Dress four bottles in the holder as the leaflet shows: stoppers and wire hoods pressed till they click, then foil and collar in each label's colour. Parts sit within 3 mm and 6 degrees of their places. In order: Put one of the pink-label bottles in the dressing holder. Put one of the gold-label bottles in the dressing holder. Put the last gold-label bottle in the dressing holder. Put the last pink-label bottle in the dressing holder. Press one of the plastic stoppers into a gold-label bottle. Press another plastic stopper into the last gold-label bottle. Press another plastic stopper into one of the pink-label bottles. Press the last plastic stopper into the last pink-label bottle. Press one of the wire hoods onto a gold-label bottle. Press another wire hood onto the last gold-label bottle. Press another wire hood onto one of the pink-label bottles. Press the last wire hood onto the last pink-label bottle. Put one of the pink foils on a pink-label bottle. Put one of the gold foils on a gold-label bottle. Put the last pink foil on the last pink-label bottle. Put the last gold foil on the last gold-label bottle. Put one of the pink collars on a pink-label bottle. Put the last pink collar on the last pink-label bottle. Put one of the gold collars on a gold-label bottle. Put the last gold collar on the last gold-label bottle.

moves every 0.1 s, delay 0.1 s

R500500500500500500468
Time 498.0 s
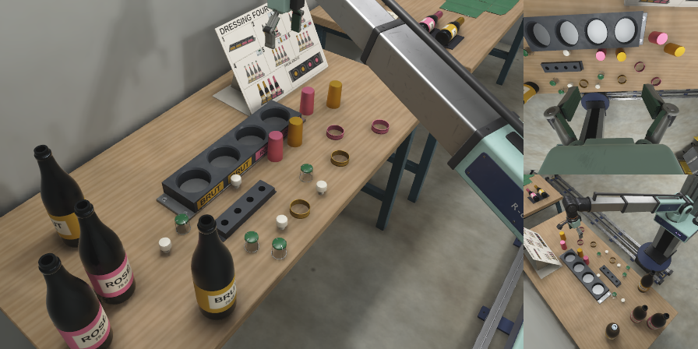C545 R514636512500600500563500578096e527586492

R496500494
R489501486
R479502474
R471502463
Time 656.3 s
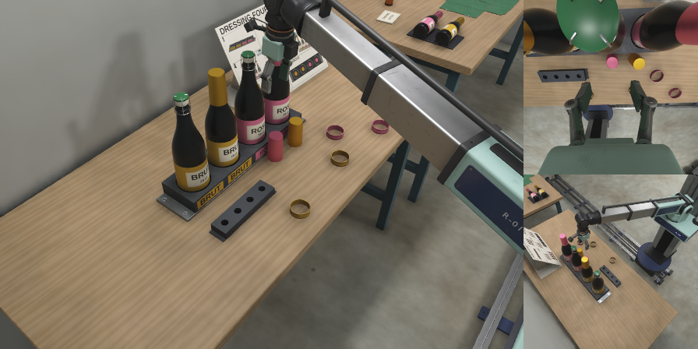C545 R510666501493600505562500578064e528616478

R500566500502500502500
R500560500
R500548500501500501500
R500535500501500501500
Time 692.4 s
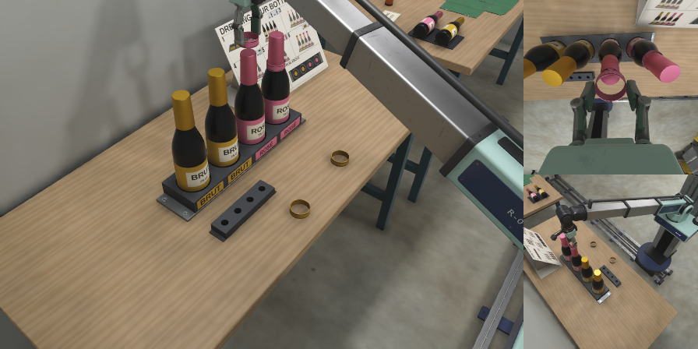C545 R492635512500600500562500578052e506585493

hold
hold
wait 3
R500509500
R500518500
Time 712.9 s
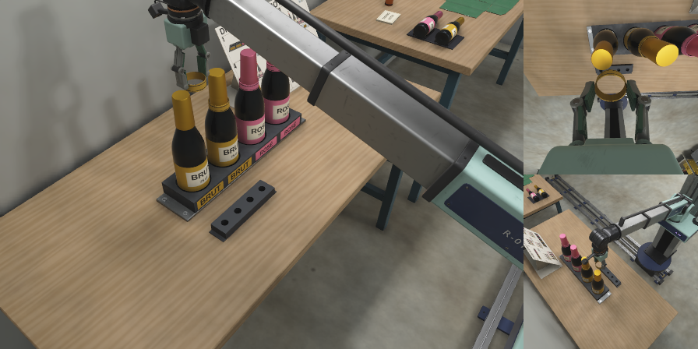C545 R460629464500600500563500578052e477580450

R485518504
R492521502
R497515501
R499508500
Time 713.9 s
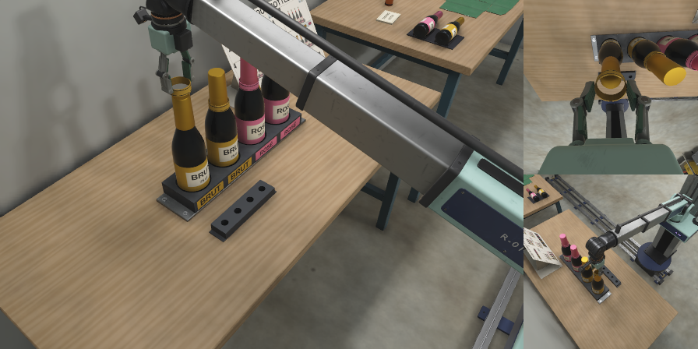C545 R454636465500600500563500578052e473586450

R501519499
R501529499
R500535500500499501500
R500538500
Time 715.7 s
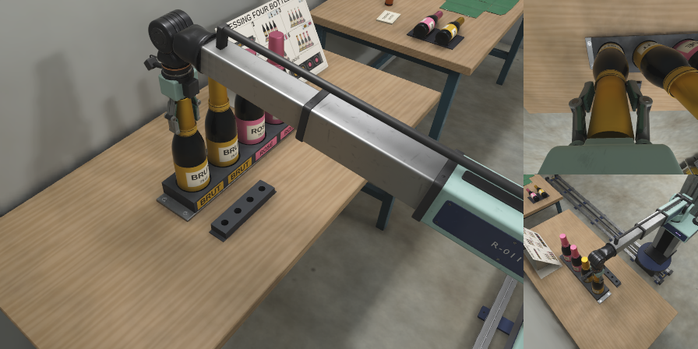C545 R455664465499600500562500578066e475611450

hold
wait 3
R500489500
R500476500
R500459500
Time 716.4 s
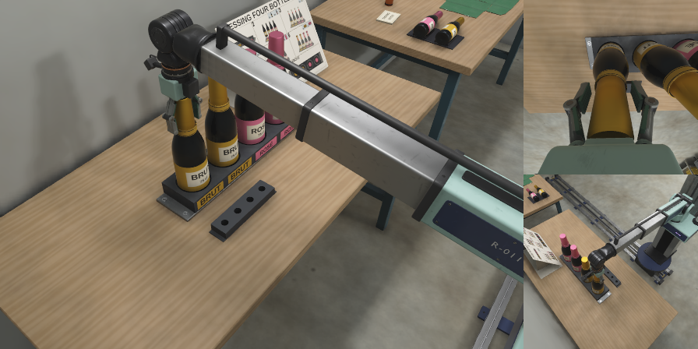C545 R454662465499600500562500578066e474608450

R500448500500500500530
R502442498
R506443495
R517452487
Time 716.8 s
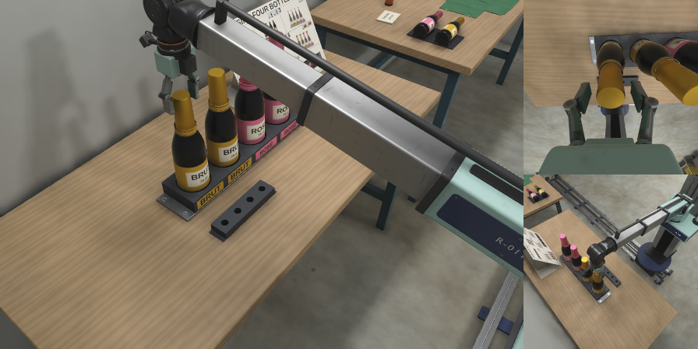C545 R455644465499600500562500578073e475591450

R527462478
R536472471
R538478469
R532483475
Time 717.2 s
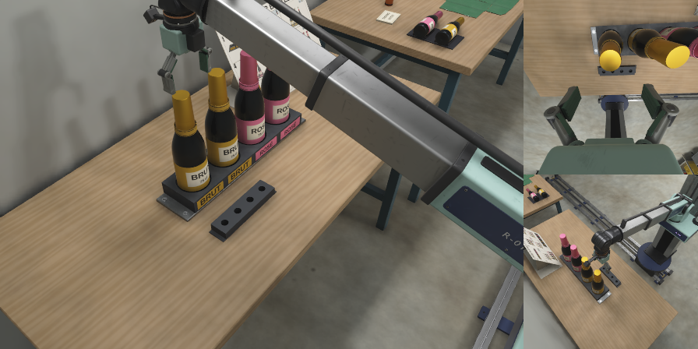C545 R464631457499600500562500578096e485581441

R523489482
R512494490
hold
hold
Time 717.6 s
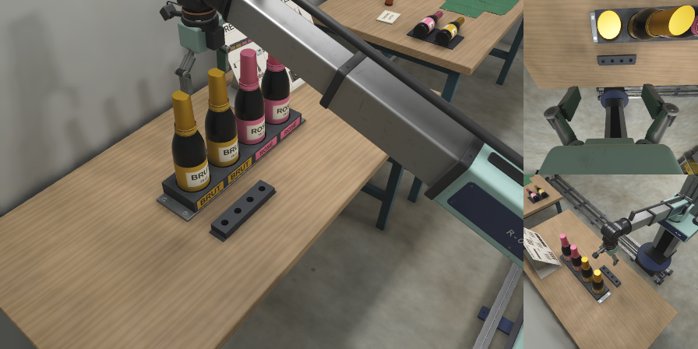C545 R472627451499600500562500578096e491578436

R500500500
hold
hold
hold
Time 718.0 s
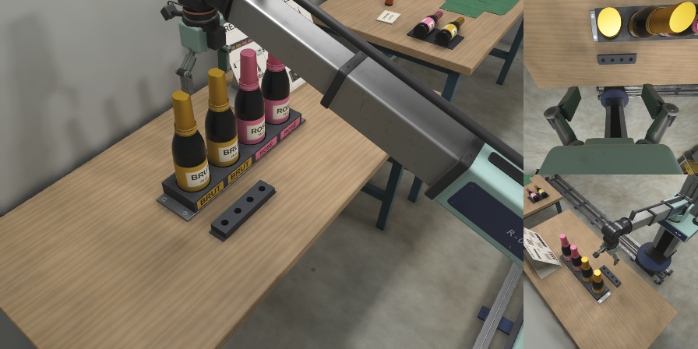C545 R472627451499600500562500578096e491578437

hold
hold
hold
hold
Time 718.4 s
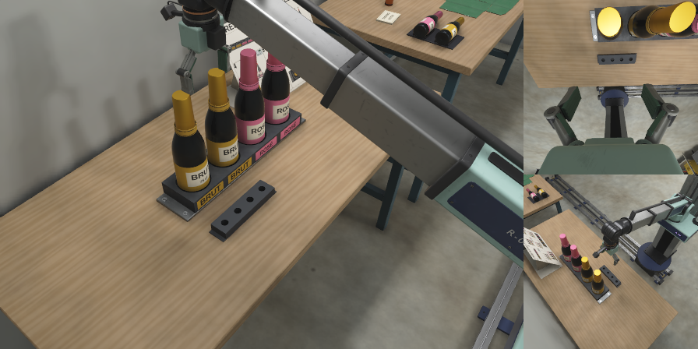C545 R472627451499600500562500578096e491578437

done
